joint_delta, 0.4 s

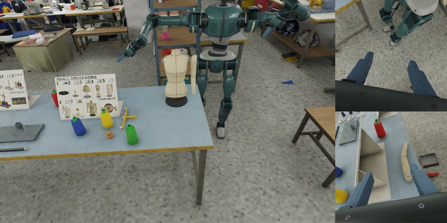R joints 115 79 -124 82 -141 78 93, 449 -716 329, 14 -82 -56, -99 -16 -1, 66. L joints 135 79 -107 118 -42 104 104, 277 280 436, -26 -37 -89, -80 59 -1, 62. Torso joints 489. Base. Camera 1707 -155 906, -76 -15 -63, -14 99 -5

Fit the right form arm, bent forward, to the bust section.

R440533488424489377498500 B500500500
